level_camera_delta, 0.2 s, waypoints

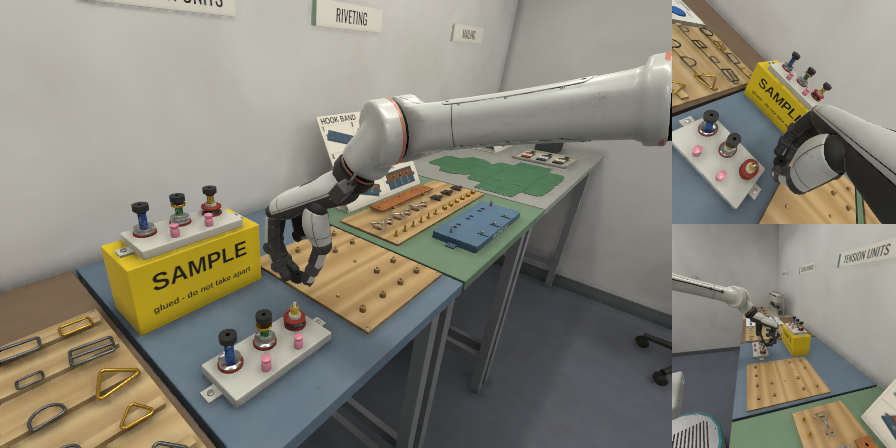R -49 350 549, 0 100 1, -88 -1 48, 16, tips 22 48 177, 33 86 177, 9 85 178, -14 61 79, -31 60 72. Camera 441, 2 42 91, 100 -5 0

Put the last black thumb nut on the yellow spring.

R497499469499498500485t500513496i499495499m500494498r500500500l501500500
